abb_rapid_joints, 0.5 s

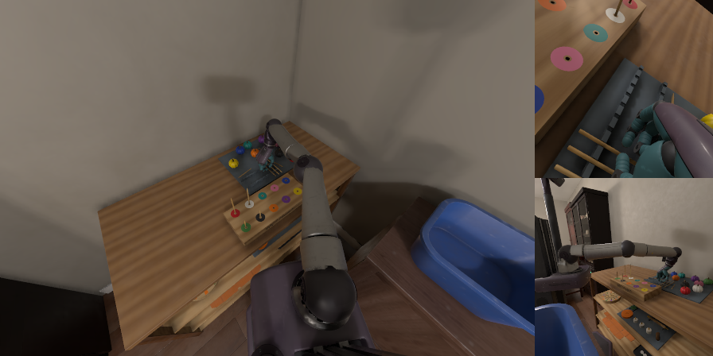R joints 9 88 60 21 -40 95 -109, 684 40 30, 2 -25 -97, -50 84 -23, 1, tips 18 35 106, 18 59 108, 6 43 74, -10 40 66, -21 39 59. Torso joints 639. Base. Head -8 50. Camera 20 143 760, 63 -9 -77, -14 -99 0
MoveAbsJ [9.0,87.8,59.9,21.5,-40.4,95.0,-109.1], vmax, fine, tool0;
g_MoveTo 1.3;
Set_thumb [17.7,35.0,106.1];
Set_index [18.5,59.2,107.7];
Set_middle [6.5,43.3,74.1];
Set_ring [-9.9,40.2,65.9];
Set_little [-21.3,39.3,59.5];
Set_torso [639.0];
Set_base [0.0,0.0,0.0];
Set_head [-8.1,50.2];

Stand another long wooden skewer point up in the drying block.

MoveAbsJ [8.8,89.4,59.3,20.3,-40.5,94.3,-110.3], vmax, fine, tool0;
g_MoveTo 1.4;
Set_thumb [17.7,35.1,106.2];
Set_index [18.4,59.5,107.9];
Set_middle [6.5,43.3,74.2];
Set_ring [-9.9,40.2,65.3];
Set_little [-21.3,39.0,59.3];
Set_base [-0.1,0.0,0.0];
